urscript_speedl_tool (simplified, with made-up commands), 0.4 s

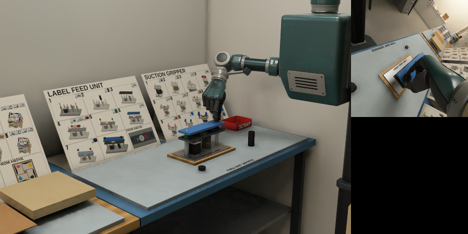R 157 460 1718, -2 100 0, -39 0 -92, 12, tips 14 29 125, 15 65 126, 6 45 63, -10 42 56, -22 41 51. Base. Camera 597, 0 26 97, 100 0 0

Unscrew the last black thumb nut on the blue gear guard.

speedl(in_tool([0.001, -0.002, -0.002, 0.01, 0.00, 1.76]), a=5)
rq_move(207)
set_thumb([0.000, -0.017, 0.001])
set_index([0.000, 0.016, 0.000])
set_middle([0.000, -0.001, 0.006])
set_ring([0.001, -0.003, 0.006])
set_little([0.000, 0.000, 0.000])
set_base([0.000, 0.000, 0.000])
